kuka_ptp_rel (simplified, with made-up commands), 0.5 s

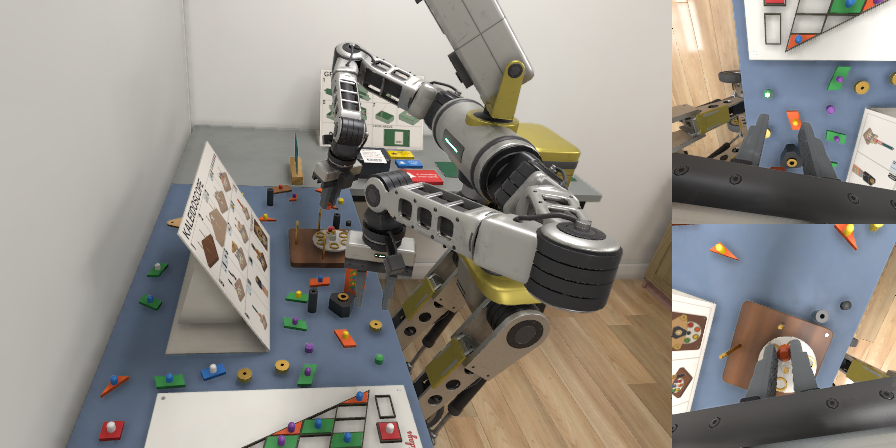R joints 109 42 -117 134 -97 82 -31, 329 -182 117, 14 -21 -97, -85 -53 -1, 16. L joints 119 71 -119 137 -85 83 -39, 300 251 152, 0 0 -100, 98 -22 0, 35. Torso joints 375. Base. Camera 489 899 675, -15 -86 -49, -99 12 9

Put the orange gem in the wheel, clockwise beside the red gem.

R: PTP_REL {A1 -6.30, A2 -6.78, A3 -1.84, A4 3.96, A5 -6.87, A6 -0.68, A7 12.78}
R: GRIP(12.1)
L: PTP_REL {A1 0.01, A2 0.05, A3 -0.01, A4 0.07, A5 -0.04, A6 0.00, A7 0.03}
